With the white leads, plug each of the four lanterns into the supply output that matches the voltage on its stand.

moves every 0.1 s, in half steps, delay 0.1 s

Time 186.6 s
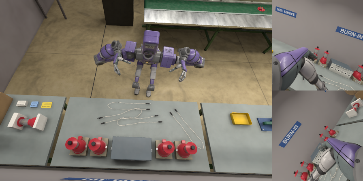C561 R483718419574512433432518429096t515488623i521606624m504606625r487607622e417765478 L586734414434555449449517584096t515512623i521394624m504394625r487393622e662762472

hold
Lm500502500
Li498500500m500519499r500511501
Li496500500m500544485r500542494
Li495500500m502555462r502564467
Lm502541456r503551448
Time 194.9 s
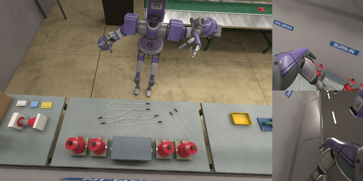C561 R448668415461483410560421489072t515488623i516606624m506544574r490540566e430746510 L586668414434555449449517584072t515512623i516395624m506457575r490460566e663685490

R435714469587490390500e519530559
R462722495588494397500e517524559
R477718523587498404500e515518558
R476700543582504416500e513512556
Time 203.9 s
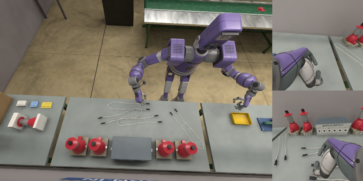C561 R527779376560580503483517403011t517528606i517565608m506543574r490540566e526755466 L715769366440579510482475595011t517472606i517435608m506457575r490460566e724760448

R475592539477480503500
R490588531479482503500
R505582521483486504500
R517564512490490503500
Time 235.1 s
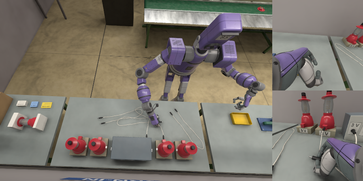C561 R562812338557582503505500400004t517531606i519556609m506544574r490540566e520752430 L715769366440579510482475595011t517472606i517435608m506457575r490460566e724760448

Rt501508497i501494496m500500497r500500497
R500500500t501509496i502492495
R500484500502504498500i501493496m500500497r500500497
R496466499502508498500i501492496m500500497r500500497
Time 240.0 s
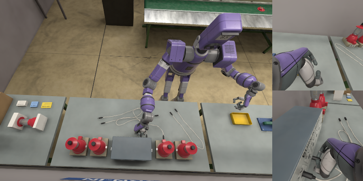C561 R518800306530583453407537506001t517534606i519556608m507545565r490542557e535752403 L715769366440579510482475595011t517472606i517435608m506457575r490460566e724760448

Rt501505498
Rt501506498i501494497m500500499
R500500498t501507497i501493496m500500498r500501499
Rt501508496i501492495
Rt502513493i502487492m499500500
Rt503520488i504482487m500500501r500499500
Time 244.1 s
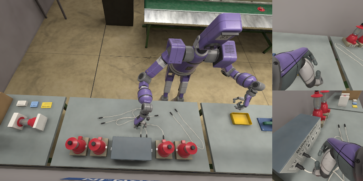C561 R522787320538582456407534484012t517528606i517566608m506544570r490540563e524752420 L715769366440579510482475595011t517472606i517435608m506457575r490460566e724760448

R602498525492460503500m500500504e495510536
R602498523492462503500r500500501e496508528
R602498521492462501500r500500501
R604500522492462501500m500500501
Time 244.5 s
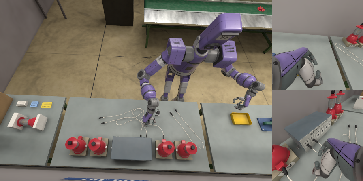C561 R544786325547580463415530457012t517528607i517566607m506544574r490540565e524755426 L715769366440579510482475595011t517472606i517435608m506457575r490460566e725760448

R602498521490462503500
R606500524490460503500
R602498521490462503500
R604498522492462503500e510508497
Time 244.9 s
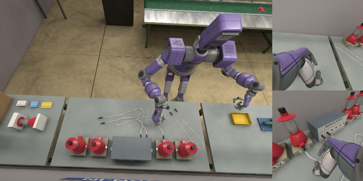C561 R565786330554579471429524434011t517528607i517566607m506543574r490540566e526758428 L715769366440579510482475595011t517472606i517435608m506457575r490460566e725760448

R602498521492462503500
R602498521492462503500
R602498521490462503500
R602496521490462503500
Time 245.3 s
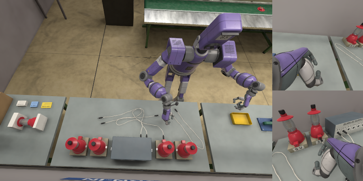C561 R587785335558579481449517416011t517528607i517566607m506543574r490540566e530760426 L715769366440579510482475595011t517472606i517435608m506457575r490460566e725760448

R604498522492462503500
R602498519492462503500
R606498520490462503500e530510470
R606498522490462503500
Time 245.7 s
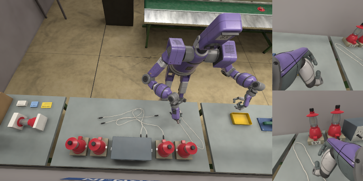C561 R608785340560580492473510404011t517528607i517566607m506543574r490540566e536763422 L715769366440579510482475595011t517472606i517435608m506457575r490460566e725760448

R606498522492462503500
R602498521492462503500
R598498521492464503500
R590498520492468501500
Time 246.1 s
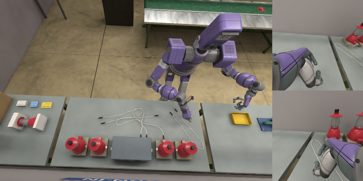C561 R632785345558581503502503400011t517528607i517566607m506543574r490540566e545766414 L715769366440579510482475595011t517472606i517435608m506457575r490460566e725760448

R571498513494474501500
R549498510496482501500
R526498505498490500500
hold
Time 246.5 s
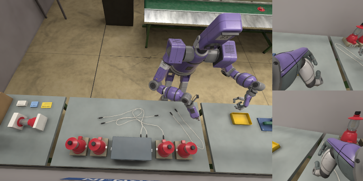C561 R641784347557582508513500401011t517528607i517566607m506543574r490540566e551766410 L715769366440579510482475595011t517472606i517435608m506457575r490460566e725760448

hold
hold
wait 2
R500500500 B500498500
B500495500
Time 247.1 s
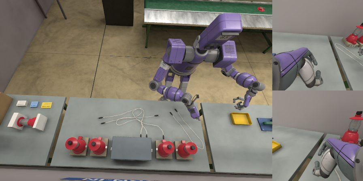C561 R641784347557582508513500401011t517528607i517566607m506543574r490540566e550766410 L715769366440579510482475595011t517472606i517435608m506457575r490460566e724760448

B500492500
B500489500
B500486500
B500482500
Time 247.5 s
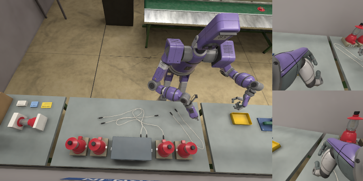C561 R637784347557582508513500401011t517528607i517566607m506543574r490540566e546766410 L711769366440579510482475595011t517472606i517435608m506457575r490460566e720760448

B500479500
B500476500
B500474500
B500471500
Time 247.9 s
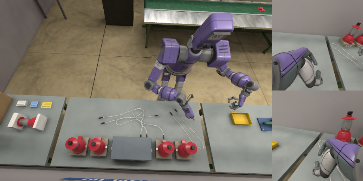C561 R626784348557582508513500401011t517528607i517566607m506543574r490540566e537766411 L700769366440579510482475595011t517472606i517435608m506457575r490460566e711760449

B500469500
B500467500
B499465500
B499463501
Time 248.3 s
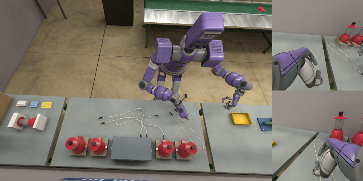C561 R614784348557582508513500401011t517528607i517566607m506543574r490540566e523766411 L688769367440579510482475595011t517472606i517435608m506457575r490460566e697760449

B500462501
B500460500
B500459500
B500459500
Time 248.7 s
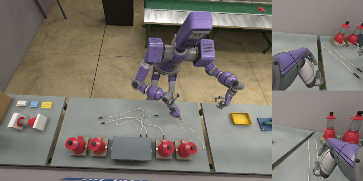C561 R598784349557582508513500401011t517528607i517566607m506543574r490540566e507766412 L672769368440579510482475595011t517472606i517435608m506457575r490460566e681760450

B500458500
B500458500
B500458500
B500458500
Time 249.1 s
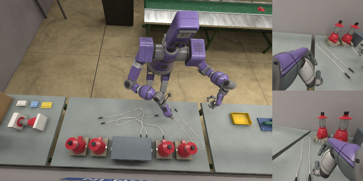C561 R581784349557582508513500401011t517528607i517566607m506543574r490540566e490766412 L655769368440579510482475595011t517472606i517435608m506457575r490460566e664760451

B500459500
B500460500
B500461500
B500463500
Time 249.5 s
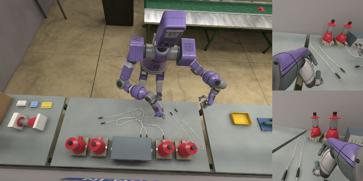C561 R562784350557582508513500401011t517528607i517566607m506543574r490540566e473766413 L636769369440579510482475595011t517472606i517435608m506457575r490460566e647760451

B500465501
B499467501
B499469500
B500470500
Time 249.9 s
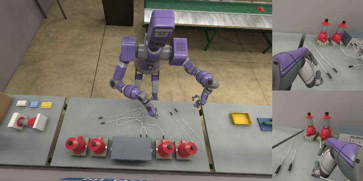C561 R550784351557582508514500401011t517528607i517566607m506543574r490540566e460766414 L625769370440579509482475595011t517472606i517435608m506457575r490460566e634760452

B500473500
B500476500
B500479500
B500483500
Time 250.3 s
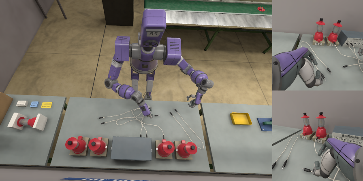C561 R540784351557582508514500401011t517528607i517566607m506543574r490540566e450766414 L614769370440579509482475595011t517472606i517435608m506457575r490460566e623760452

B500486500
B500489500
B500492500
B500495500
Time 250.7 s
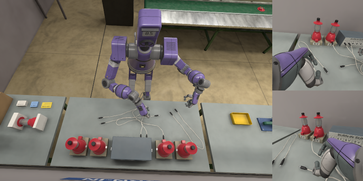C561 R535784351557582508514500401011t517528607i517566607m506543574r490540566e445766414 L609769370440579509482475595011t517472606i517435608m506457575r490460566e619760453

hold
hold
hold
R506512499
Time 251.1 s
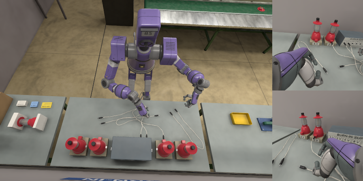C561 R535784351557582508514500401011t517528607i517566607m506543574r490540566e444766414 L609769370440579509482475595011t517472606i517435608m506457575r490460566e618760453

R512526500
R522544499
R530556500
R536564501500500502500
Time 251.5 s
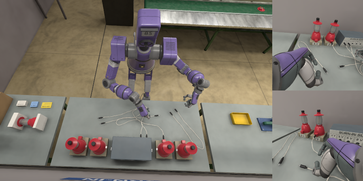C561 R539792351557582508514500401011t517528607i517566607m506543574r490540566e448768416 L609769370440579509482475595011t517472606i517435608m506457575r490460566e618760453

R536560503
R528544504
R520530505
R510514501
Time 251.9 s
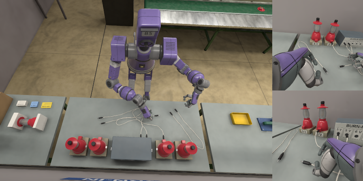C561 R545802351557582508514500401011t517528607i517566607m506543574r490540566e454771418 L609769370440579509482475595011t517472606i517435608m506457575r490460566e618760453

hold
hold
hold
R508508501
R520516503
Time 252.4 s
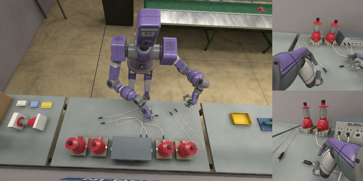C561 R546803351557582508514500401011t517528607i517566607m506543574r490540566e455771418 L609769370440579509482475595011t517472606i517435608m506457575r490460566e618760453

R534526504
R540532505
R536532505
R528528504
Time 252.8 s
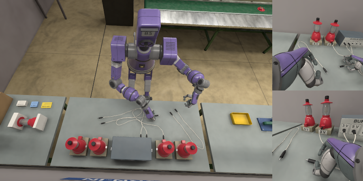C561 R553809352557582508514500401011t517528607i517566607m506543574r490540566e462773419 L609769370440579509482475595011t517472606i517435608m506457575r490460566e618760453

R518524502
R510520501
R506510501
R502504500
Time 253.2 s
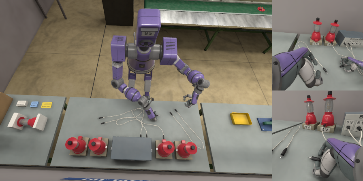C561 R556813353557582508514500401011t517528607i517566607m506543574r490540566e465773419 L609769370440579509482475595011t517472606i517435608m506457575r490460566e618760453

hold
hold
Rt500505500i500495500
hold
hold
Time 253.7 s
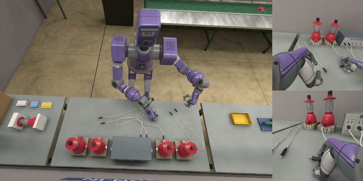C561 R556813353557582508514500401008t517530607i518564608m506543574r490540566e465773419 L609769370440579509482475595011t517472606i517435608m506457575r490460566e618760453

Ri500495500
Rt500501500i501495500
Rt500501500i501495500
Rt500503500i501495500
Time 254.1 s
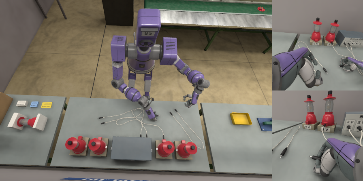C561 R556813353557582508514500401003t517533607i518558608m506543574r490540566e465773419 L609769370440579509482475595011t517472606i517435608m506457575r490460566e618760453

Rt500501499i500498499
Rt501504497i501495497m500500498r500500498
Rt501508496i501492496m500500497r500500497
R500492500t501506497i501494497m500500497e493496493
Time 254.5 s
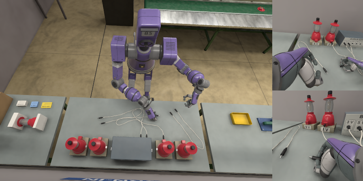C561 R556813353557582508514500401001t518534606i519556608m506544573r490540565e465773419 L609769370440579509482475595011t517472606i517435608m506457575r490460566e618760453

R498474500m500500497r500500497
R484456498500506498500t501504499i501496498m500500497r500500497
R460446495502516496500t500503499m500500497
R430454493506524497500m500500497r500500497
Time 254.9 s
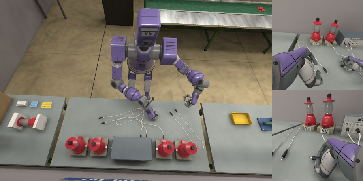C561 R554807352557582506511500401001t518534606i519556608m506544569r490540561e462773420 L609769370440579509482475595011t517472606i517435608m506457575r490460566e618760453

R407464488506528497500m500500497
R395474486506532497500t501504498m500500497r500501498e443500533
R393478488507534495500t501505497i501495497m500500497r500501498
R391478488509534495500t501506497i501494497m500501498
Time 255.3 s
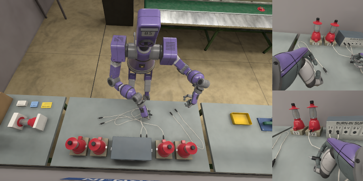C561 R535799350560580498490505401001t518534606i519556608m506544566r490541558e451773427 L609769370440579509482475595011t517472606i517435608m506457575r490460566e618760453

R391478488509532495500t501507497m500501498r500501498
R391476486506532497500t501506498
R391478486506534497500t500505498i500495497r500501499e452488526
R395480486506534497500t500504498e455486522
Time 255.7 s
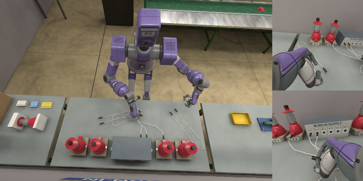C561 R512795347561578487467511406001t518535606i519556608m506545563r490542556e441772433 L609769370440579509482475595011t517472606i517435608m506457575r490460566e618760453

R393480486509534495500t500503499i500496498
R391482488509534495500t500504499i501496498m500500501r500500501
R391484488506534497500
R391490488506534497500i501495498
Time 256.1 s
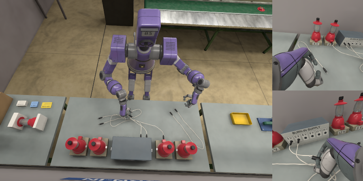C561 R490790344560577477446517418001t517534607i519556608m506545564r490543557e433769438 L609769370440579509482475595011t517472606i517435608m506457575r490460566e618760453

R391492486506534497500i501496498m500500501r500500501e466482514
R393496486509534495500
R389500486509534495500
R393504486508534497500
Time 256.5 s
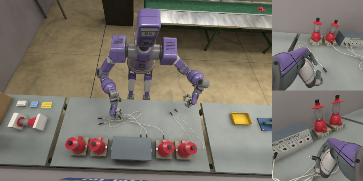C561 R467789341555576467429523434001t517534607i519556608m506545565r490543558e427765441 L609769370440579509482475595011t517472606i517435608m506457575r490460566e618760453

R391506486506534497500
R391508486506534497500e482486502
R393512488506534497500e482486498
R391512486506534497500
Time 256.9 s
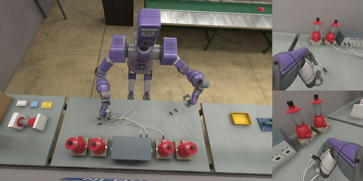C561 R442791337548577457415529457001t517534607i519556608m506545565r490543558e424763441 L609769370440579509482475595011t517472606i517435608m506457575r490460566e618760453

R391514486508534497500
R391512486508534497500
R393514486506534497500t500504498
R391512486506534497500e489486472
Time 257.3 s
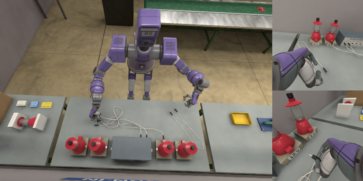C561 R422793335540578452409533477001t517534607i519556608m506545565r490543558e422761438 L609769370440579509482475595011t517472606i517435608m506457575r490460566e618760453

R393512486506532497500e488482466
R404514477506530497500t501505497i501495497r500500499e494484455
R424520462506528497500t501506497i501494497m500500499
R452520453504520499500t501507497i501493496
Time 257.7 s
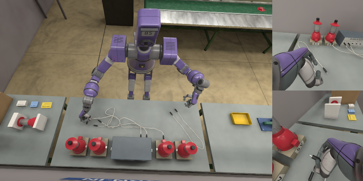C561 R399797329531579447407537502001t518535606i519556608m506545565r490543557e421758429 L609769370440579509482475595011t517472606i517435608m506457575r490460566e618760453

R476516452502512500500t501508496m500500498r500501499
R494510469i501492495
R500504484
Rt501507497i501493496
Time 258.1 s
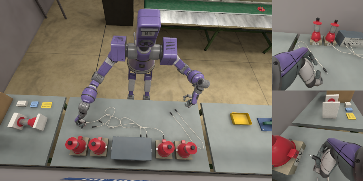C561 R396799323528580447408538507001t518535606i519556608m506545563r490543556e423756420 L609769370440579509482475595011t517472606i517435608m506457575r490460566e618760453

R500500500t500505498i500495497
Rt500504499i500496498m500500501r500499500
R501502506500502502500t500504498r500499501
R500502514499500508500m500500502
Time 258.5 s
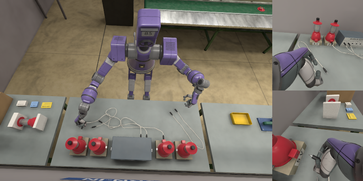C561 R396799322528580447407537507001t517535607i518556609m506545563r490543556e424757420 L609769370440579509482475595011t517472606i517435608m506457575r490460566e618760453

R500504528498500516500
R501506540497498524500
R503510551496498528500
R502512559496496532500
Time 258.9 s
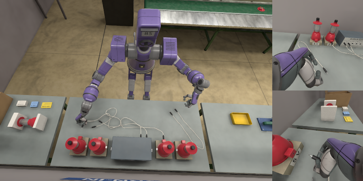C561 R395800329518582446403525506001t517535607i518556609m506545565r490543557e423760430 L609769370440579509482475595011t517472606i517435608m506457575r490460566e618760453

R502518559496496532500i501495497r500500501e497512572
R503526553496498530500e502512563
R503534537495498522500e508512543
R503540523498500514500e513512524
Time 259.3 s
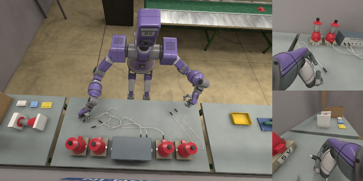C561 R395805340501582443400504504001t517534606i518556608m506545565r490543558e423763443 L609769370440579509482475595011t517472606i517435608m506457575r490460566e618760453

R501538508499500506500
R501536504
R500524502
hold
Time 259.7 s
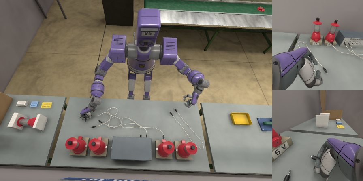C561 R395812342498582443400500503001t517534606i518556608m506545565r490543558e426764444 L609769370440579509482475595011t517472606i517435608m506457575r490460566e618760453

hold
R500502500
hold
Rt500502499i501498499
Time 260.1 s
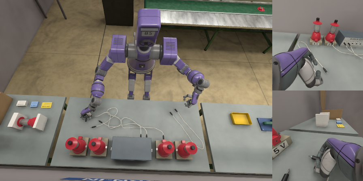C561 R395812342498582443400500503001t517534606i518556608m506545565r490543558e426764444 L609769370440579509482475595011t517472606i517435608m506457575r490460566e618760453

Rt500501500i500500501
Rt500499500i500501500
Rt500498500i500502500
Rt500497500i500502499
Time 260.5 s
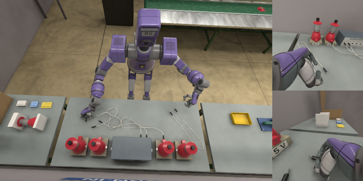C561 R395812342498582443400500503002t518534606i519557609m506545565r490543558e426764444 L609769370440579509482475595011t517472606i517435608m506457575r490460566e618760453

Rt500496501i500503500
Rt499493501i498508499m500499503r500499503
Ri499507499m500499506r500499505
Rt499498499i499504499m500499507r500498506
